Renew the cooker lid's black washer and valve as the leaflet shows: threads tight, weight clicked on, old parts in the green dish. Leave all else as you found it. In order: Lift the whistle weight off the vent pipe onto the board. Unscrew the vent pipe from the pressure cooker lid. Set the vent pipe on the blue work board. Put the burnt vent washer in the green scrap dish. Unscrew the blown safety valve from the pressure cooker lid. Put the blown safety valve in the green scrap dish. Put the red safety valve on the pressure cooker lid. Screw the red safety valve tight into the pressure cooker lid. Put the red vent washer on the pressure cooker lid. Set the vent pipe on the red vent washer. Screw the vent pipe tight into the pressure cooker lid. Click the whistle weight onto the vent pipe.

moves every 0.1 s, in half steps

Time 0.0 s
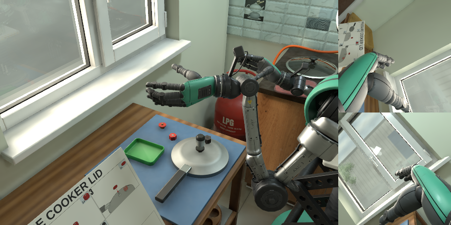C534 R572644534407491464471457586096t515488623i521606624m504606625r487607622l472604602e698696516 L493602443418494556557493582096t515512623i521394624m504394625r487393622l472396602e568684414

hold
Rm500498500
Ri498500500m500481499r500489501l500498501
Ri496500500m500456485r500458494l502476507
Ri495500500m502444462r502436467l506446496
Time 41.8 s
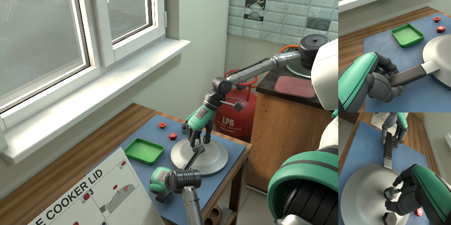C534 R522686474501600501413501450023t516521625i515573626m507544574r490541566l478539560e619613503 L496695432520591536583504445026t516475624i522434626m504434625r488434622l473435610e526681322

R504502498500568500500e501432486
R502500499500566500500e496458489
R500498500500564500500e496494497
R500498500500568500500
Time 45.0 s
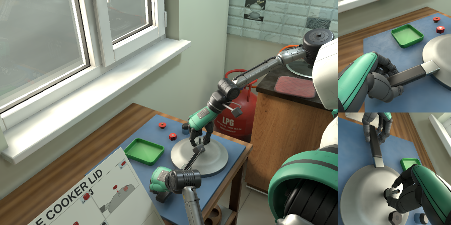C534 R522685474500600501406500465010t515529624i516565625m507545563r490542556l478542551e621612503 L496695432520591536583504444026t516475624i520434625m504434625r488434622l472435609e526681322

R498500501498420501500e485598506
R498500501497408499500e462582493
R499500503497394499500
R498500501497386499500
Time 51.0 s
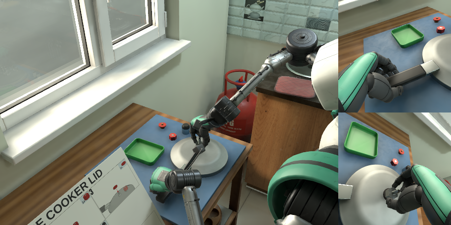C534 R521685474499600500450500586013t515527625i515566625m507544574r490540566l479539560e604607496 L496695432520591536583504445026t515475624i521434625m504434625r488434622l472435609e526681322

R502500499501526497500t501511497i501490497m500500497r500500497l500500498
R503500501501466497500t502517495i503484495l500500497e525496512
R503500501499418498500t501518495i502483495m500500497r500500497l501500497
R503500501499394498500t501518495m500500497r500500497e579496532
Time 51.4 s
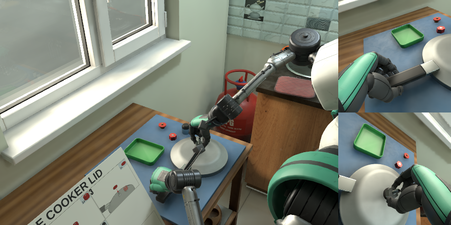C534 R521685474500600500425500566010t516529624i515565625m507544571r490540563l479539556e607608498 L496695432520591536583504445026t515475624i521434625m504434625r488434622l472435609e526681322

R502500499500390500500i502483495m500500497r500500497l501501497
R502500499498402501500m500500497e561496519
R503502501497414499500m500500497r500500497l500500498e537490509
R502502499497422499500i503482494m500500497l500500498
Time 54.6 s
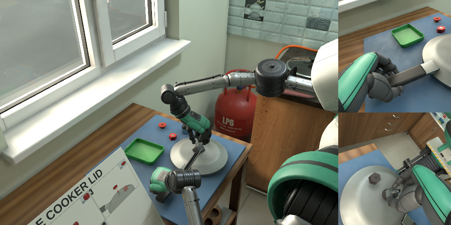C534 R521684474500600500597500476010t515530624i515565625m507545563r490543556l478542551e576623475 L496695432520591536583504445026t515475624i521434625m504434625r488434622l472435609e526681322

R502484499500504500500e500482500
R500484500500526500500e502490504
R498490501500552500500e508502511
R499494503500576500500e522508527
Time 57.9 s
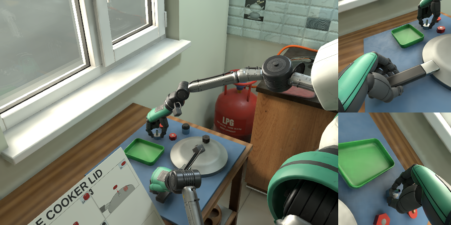C534 R483698504500600500400500508010t515529624i515565625m507545563r490543556l478542551e585625486 L496695432520591536583504445026t515475624i521434625m504434625r488434622l472435609e526681322

R502506499
R500498500
hold
hold
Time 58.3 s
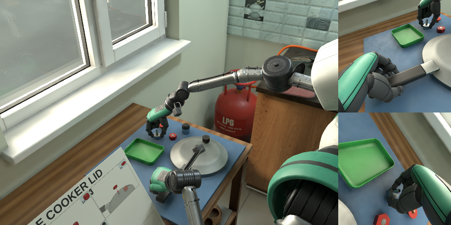C534 R483697504500600500400500508010t514529624i515565625m507545563r490543556l478542551e585626486 L496695432520591536583504445026t515475624i521434625m504434625r488434622l472435609e526681322

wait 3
R502500499t502513497i502488497
Rt501504499i501496499
Rt500499500i500501500
Rt500499500i500501500
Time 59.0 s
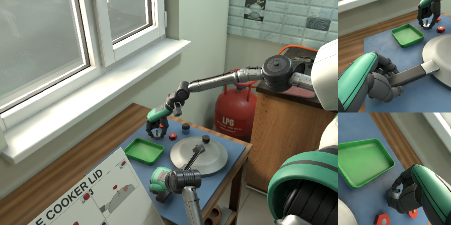C534 R483697504500600500400500508013t514528624i515566625m507545563r490543556l478542551e585625486 L496695432520591536583504445026t515475624i521434625m504434625r488434622l472435609e526681322

Rt500498500i500502500
Rt500498500i500502500
Rt500496500i500503500
Rt500496500m500500501r500499501l500500501 Lt501469489m501508497
Rm500499505r500498503l501498503
Rm500500506r500496505l500499503
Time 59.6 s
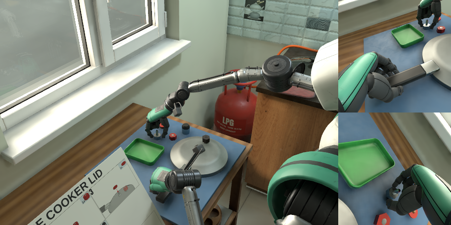C534 R483698504500600500400500508019t514523624i515570625m507545564r490542557l478541552e585626486 L496695432520591536583504445026t515475624i522434625m504434625r488434622l472435609e526681322

R500496500t501496500i500504500m499500506r500498506l501498505
R500482500t501494500i500506500m499500506l500499503
R500466500i500506500
R501452502m500499504r500500502l500500502
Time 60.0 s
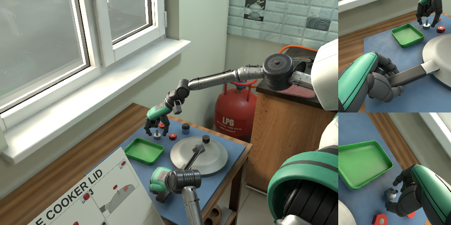C534 R483694504499600500400499508026t515518624i515575625m506544572r490540563l478539556e586624486 L496695432520591536583504445026t515475624i522434625m504434625r488434622l472435609e526681322

R502448499r500500502
R500450500r500500502
R500464500r500500502l501500502
R501480502
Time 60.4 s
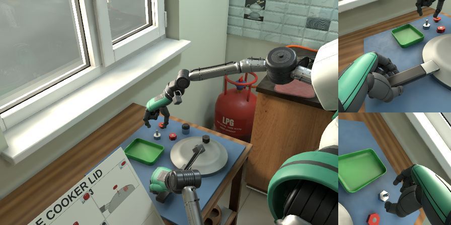C534 R483685504499600500400499508028t515517624i515577625m506543574r490540565l478539558e587619487 L496695432520591536583504445026t515475624i522434625m504434625r488434622l472435609e526681322

hold
hold
hold
Rt500498501i500502501m500500501
Rt500492502i501510502m499501514
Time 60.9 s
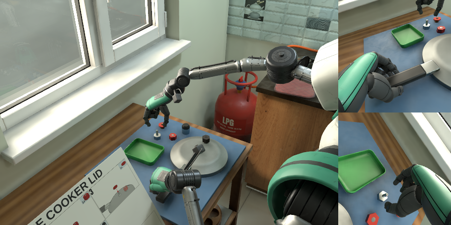C534 R483684504500600500400500508030t515516625i515578626m506543575r490540566l479539559e588618487 L496695432520591536583504445026t515475624i522434625m504434625r488434622l472435609e526681322

Rt500482501i505517501m499512534
Rt500476499i506523499m499542547
Rt500479497i504517498m500555535
Ri504511498m501550516
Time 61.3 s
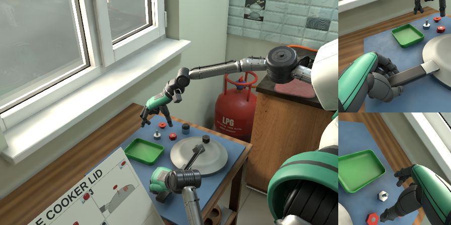C534 R483684504500600500400500508089t515491624i521603625m505588625r490540566l479539559e588618487 L496695432520591536583504445026t515475624i522434625m504434625r488434622l472435609e526681322

Ri503504499m501528502
hold
hold
hold
R504496498t500502501i500499500
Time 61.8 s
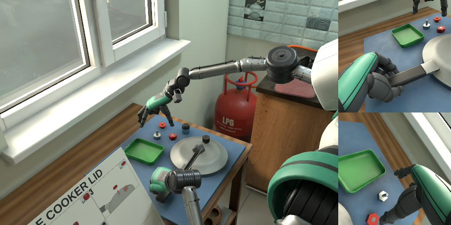C534 R483684504500600500400500508096t515488623i524606624m506606625r490540566l479539559e588618487 L496695432520591536583504445026t515475624i522434625m504434625r488434622l472435609e526681322

R515484490500504500500t500511501i500494501m500494500
R530472479502508499500t500517501i500489501m500488500e527442512
R551476463502512499500i500486501m500488500e546428518
R569488451499514498500t500511500i500488500m500488500e561446528
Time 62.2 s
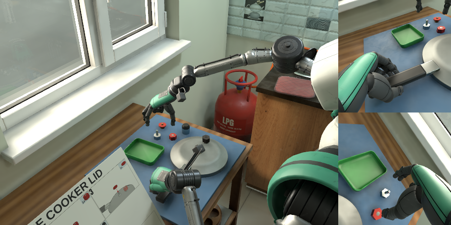C534 R488680499500600501401499513076t515503624i524594626m506596625r490540566l479539559e593609490 L496695432520591536583504445026t515475624i522434625m504434625r488434622l472435609e526681322

R578498443497514499500t500512500i500489500m500488500e568466533
R577498442500512500500t500507500i500490500m500488500e563474527
R577498442500512500500t500506500i500495500m500489500e558482523
R575498441499514498500t500503500i500496500m500495500e554486519
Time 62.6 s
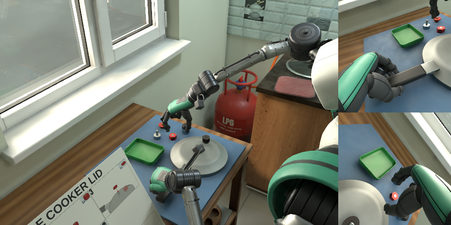C534 R504679488499600501403499523054t515513624i524582626m506582625r490540566l479539559e607602496 L496695432520591536583504445026t515475624i522434625m504434625r488434622l472435609e526681322

R576502443499514498500t500501500i500499500m500499500e547492515
R572498444499512498500t500508499i500495499m500497499r500500499l500500499e544484510
R564500454499510498500t500501500i500499500m500499500r500501500l500499500
R547498465499508498500t500508499i500496499m500495499r500500499l500500499
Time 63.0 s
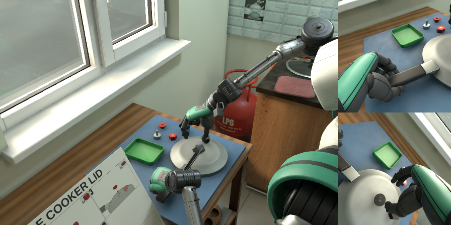C534 R519679476499600500405499531045t515518624i523578625m506578625r490540566l479539559e616600499 L496695432520591536583504445026t516475624i522434625m504434625r488434622l472435609e526681322

R524500482t500497500i500500501m501500500r500500501l500500501
R508500493i501500500
Ri500501501
hold
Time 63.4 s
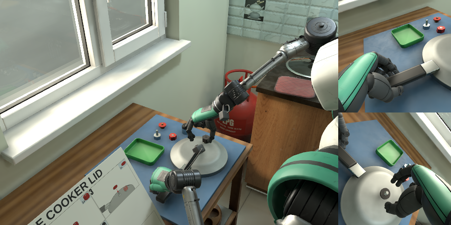C534 R522679474500600500406500533047t515516624i524578626m507578625r490540566l479539560e618600499 L496695432520591536583504445026t516475624i522434625m504434625r488434622l472435609e526681322

hold
Ri500500499
hold
R500502500
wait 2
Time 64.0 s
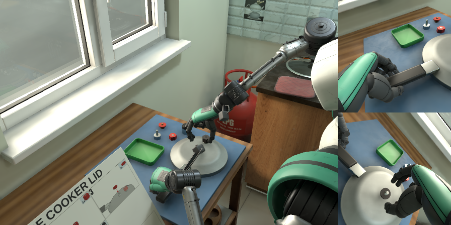C534 R522680474500600500406500533047t515515624i524578625m507578625r490540566l479539560e618600499 L496695432520591536583504445026t516475624i522434625m504434625r488434622l472435609e526681322

hold
R496514500t500504500i500495500m500496500
R493528499t500505500i500498500m499498500r500500499l500500499
R493536499t500502500l501500500
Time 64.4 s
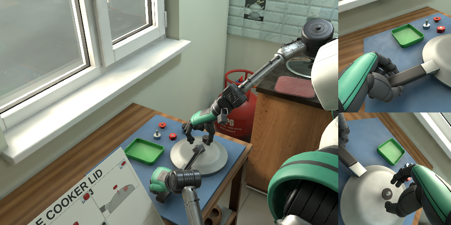C534 R521683474500600500406500533041t515519624i524575625m506575625r490540566l479539559e616601499 L496695432520591536583504445026t516475624i522434625m504434625r488434622l472435609e526681322

R496536500t500502500i500499500m500499500
R498530501t501509499i500495500m500495499r500500498l500500499e486512499
R500522500t500501500i500499500m501500500r500500501l499500500
Rt500508499i500496500m500496500r500500499l500500499
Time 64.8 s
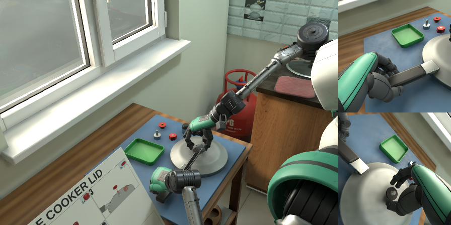C534 R521689474500600500406500533035t516523624i524573625m506573625r490540565l478539559e613604499 L496695432520591536583504445026t516475624i522434625m504434625r488434622l472435609e526681322

Rt499496501i500501500m500501501r500500501l500500501
R500500500
Lt501468488i499516495r500505498l502502500
Rt500499500m500499500
Rt501506499i500498500m500497499r500500499l501500499
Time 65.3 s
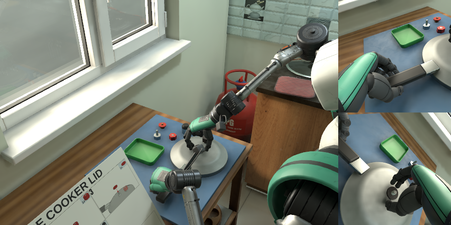C534 R521689474500600500406500533038t515520624i524574625m506573625r490540566l478539560e613604499 L496695432520591536583504445026t516475624i521434625m504434625r487435621l473435609e526681322

Rt500503500i500499500m500498500r499500500l501500500
Rt500507500i500493500m500493500r500500501
Rt500503500i500490500m500496500r500500501 Lr501504499l500501499
Rt500504500i500493500m500495500
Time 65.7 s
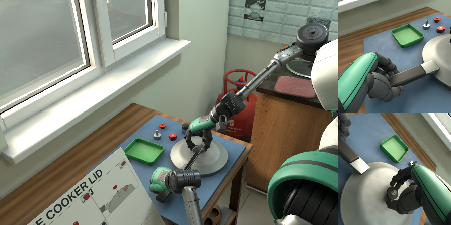C534 R521689474500600500406500533027t515526624i524567625m506568625r490540566l479539560e613604499 L496695432520591536583504445026t516475624i521434625m504434625r487435621l473435609e526681322

Rt500499500i500496500m500501500
Rt500503500i499500500m500499500r500500499
Rt501508498i499498499m500497499r500500497l500500498
Rt501510498m500496499l500500497
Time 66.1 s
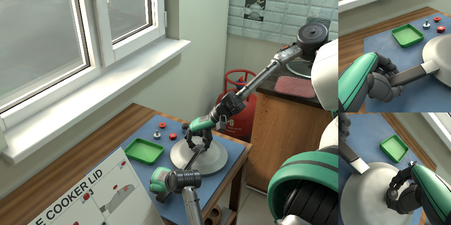C534 R521689474500600500406500533026t515526625i523566625m506568625r490540565l479539559e613604499 L496695432520591536583504445026t516475624i521434625m504434625r488434621l473435609e526681322

Rt501510498i500496499m500495499r500500497
Ri500495499r500500497l501500497
Rr500500497 Ll499501500
Rm500495498r500500497l501501498
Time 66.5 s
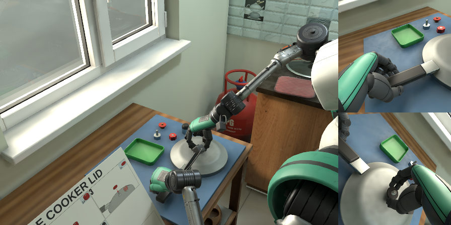C534 R521689474500600500406500533024t515527624i524565625m506567626r490540561l479539556e613604499 L496695432520591536583504445026t515475624i521434625m504434625r488434621l473435609e526681322

Ri499496499r500500497l500500498
R500498500
R500494500r500501497l500500498
R500488500
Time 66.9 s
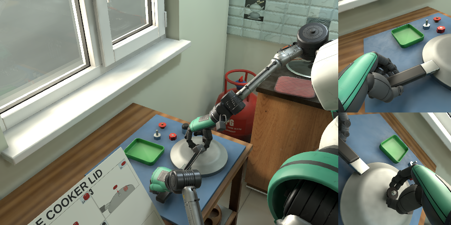C534 R521689474500600500406500533024t515527624i524565625m507567625r490540558l479540553e613604499 L496695432520591536583504445026t515475624i521434625m504434625r488434621l472435609e526681322

R500484500
R500480500r499501499l500501499
R500478500
R496476502500502500500
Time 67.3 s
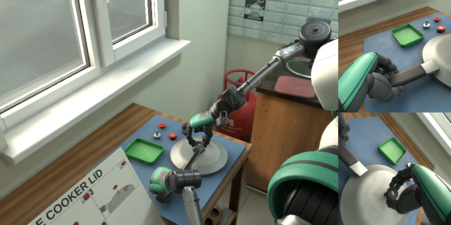C534 R521685474500600500406500533024t515527624i524565625m507567625r490541557l478541552e615602499 L496695432520591536583504445026t515475624i521434625m504434625r488434621l472435609e526681322

R481476503497510504500r500502499l500501499
R459478504494516510500
R432488505490524515500e460510490
R412494510486528517500e443516483
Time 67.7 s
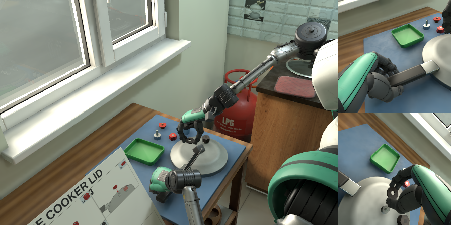C534 R510681475492600495411495546024t515527624i524565625m507567625r490543556l478542551e611603498 L496695432520591536583504445026t515475624i521434625m504434625r488434621l472435609e526681322

R403498510486530517500e435522476
R402502508484532516500e431530474
R402502508482532517500e435534472
R405504509482530517500e438540470
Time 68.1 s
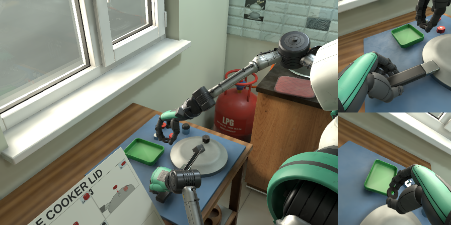C534 R489681476480597486424494565024t515527624i524565625m507567625r490543556l478542551e597608492 L496695432520591536583504445026t515475624i521434625m504434625r488434621l472435609e526682322

R418522508483528514500e442544468
R433540507484526513500 Ll501502500
R455546504488520511500
R476544502492512507500
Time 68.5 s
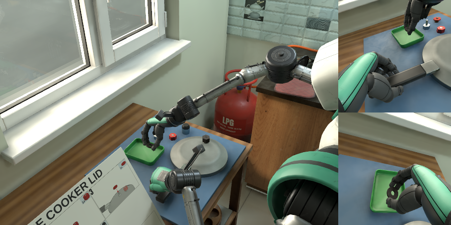C534 R477689477470593480436496577024t515527624i524565625m507567625r490543556l478542551e587618486 L496695432520591536583504445026t516475624i521434625m504434625r488434621l473435609e526681322

R491528500497506504500
hold
hold
hold
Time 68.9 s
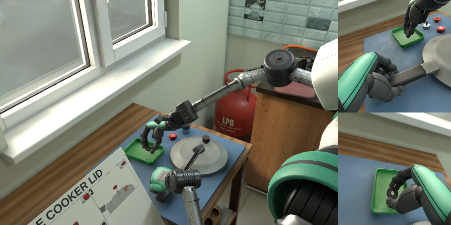C534 R476691477469593480437496578024t515527624i524565625m507567625r490543556l478542551e585620486 L496695432520591536583504445026t516475624i521434626m504434625r488434621l473435609e526681322

R501510502
R500522500
R500530500
R500526500t500507498i500497499m500496499
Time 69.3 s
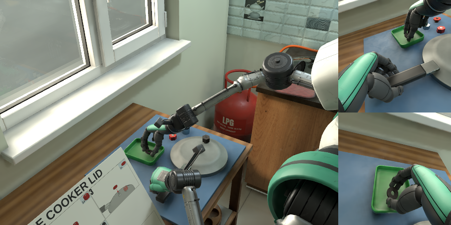C534 R476695477469593480437496578024t515527624i524565625m507567625r490543556l478542551e585623485 L496695432520591536583504445026t516475624i521434626m504434625r488434621l473435609e526681322

R500516500t500502500i500499500m500499500
Rt500499500i500501500m500501500
Rt500499500i500502500m500502500
Rt500499500i500502500m500503500
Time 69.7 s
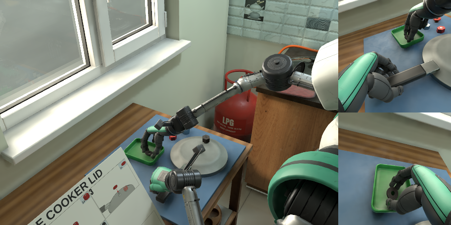C534 R476697478469593480437496578028t515524625i524567625m507568625r490543556l478542551e585624485 L496695432520591536583504445026t516475624i521434626m504434625r488434621l473435609e526681322

Rt500498500i500503500m500503500
Rt500495500i500506500m500507501r500499501l500499501
Rt500493500i500506500m500508501r500499502
Rm499508501r500498506l501498505
